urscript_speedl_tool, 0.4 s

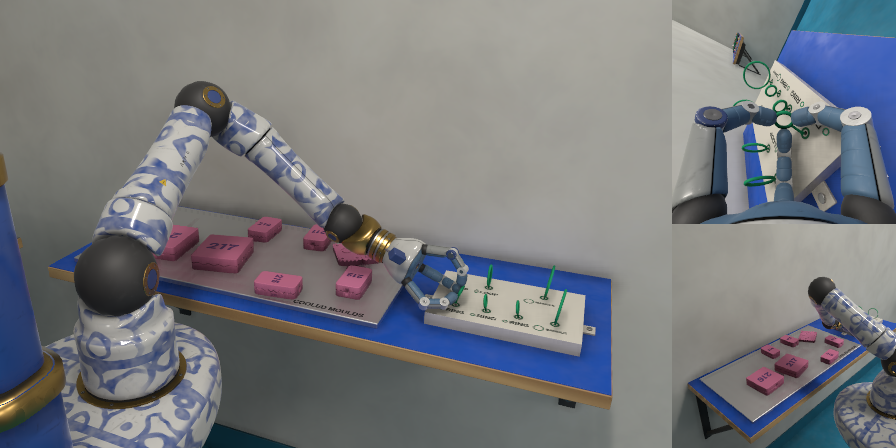R 222 539 945, 83 32 -45, -29 95 14, 19, tips 0 -18 132, 15 9 132, -15 9 132. Base. Camera 584, 0 40 92, 100 0 0

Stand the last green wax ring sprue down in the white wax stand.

speedl(in_tool([0.002, 0.004, 0.001, 0.00, 0.00, 0.00]), a=5)
rq_move(227)
set_thumb([0.000, 0.000, 0.000])
set_index([0.000, 0.000, 0.000])
set_middle([0.000, 0.000, 0.000])
set_base([0.000, 0.000, 0.000])
